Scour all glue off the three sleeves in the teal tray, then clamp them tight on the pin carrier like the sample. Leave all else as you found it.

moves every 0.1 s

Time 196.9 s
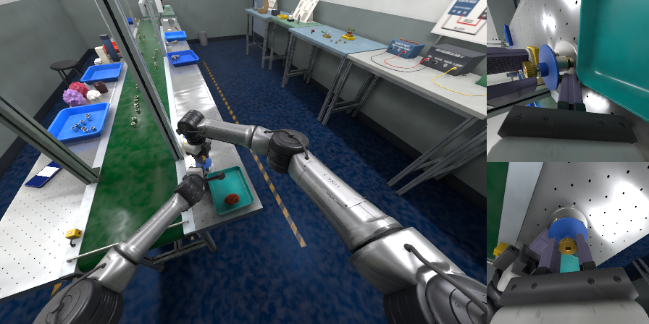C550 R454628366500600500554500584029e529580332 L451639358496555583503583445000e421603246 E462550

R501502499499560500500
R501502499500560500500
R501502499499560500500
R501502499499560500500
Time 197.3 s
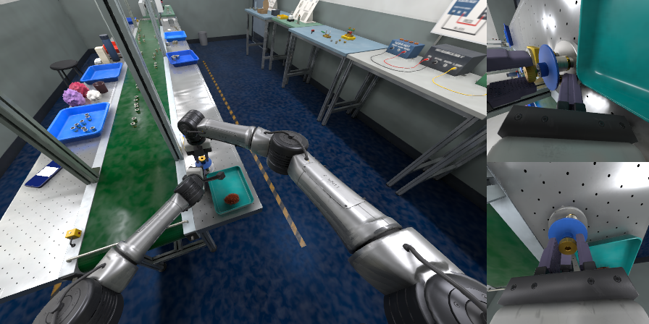C550 R454628366500600500599500513029e528581332 L451639358496555583503583445000e421603246 E462550

R501502498500560500500
R500502498500560500500
R500502499500560500500
R500502499500560500500
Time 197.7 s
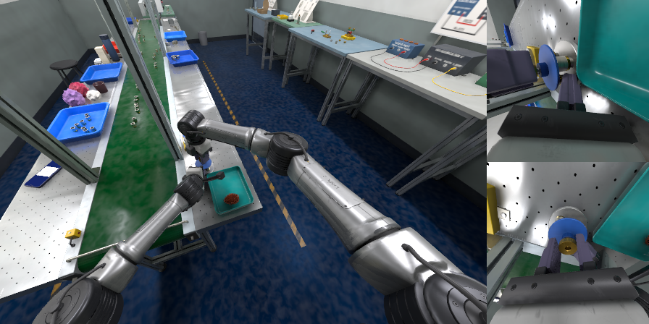C550 R454628366500600501574500433029e528582332 L451639358496555583503583445000e420603246 E462550

R500502499500560500500e499507498
R500502499500560501500
R500502499500556501500
R500502499500536501500
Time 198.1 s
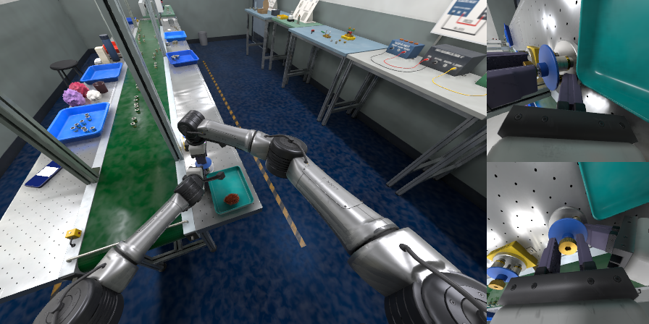C550 R454628366500600501502501400029e528585331 L451639358496555583503584445000e421603246 E462550

R500502499500514500500
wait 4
R500502499500500500510
R500502499500500500509
hold
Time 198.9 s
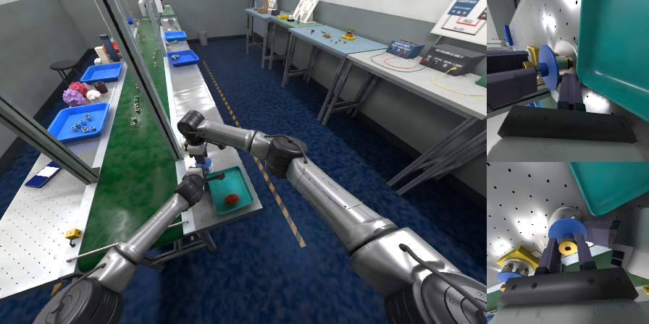C550 R454628366500600501496501400029e528585331 L451639358496555583503583445000e421603245 E462550

hold
hold
hold
R501500500500487500500
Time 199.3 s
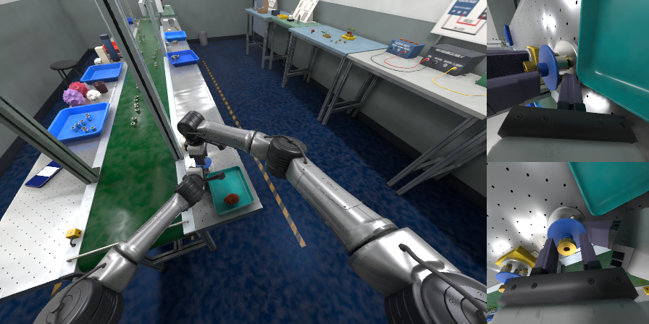C550 R454629366500600501497501400038e528585331 L451639358496555583503584445000e421603246 E462550

R501498500500464500500
R501498500500447500500
R501499500500441500500
R501500500500440500500
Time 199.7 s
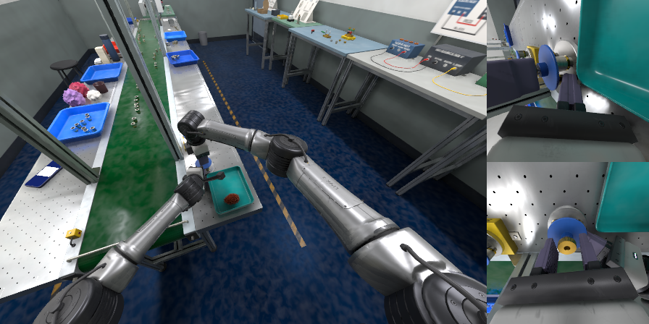C550 R454628366500600501558501419038e528584332 L451639358496555583503583445000e421603246 E462550

R501500500500440500500
R501500499500440500500
R501500499500440500500
R501500499500440500500
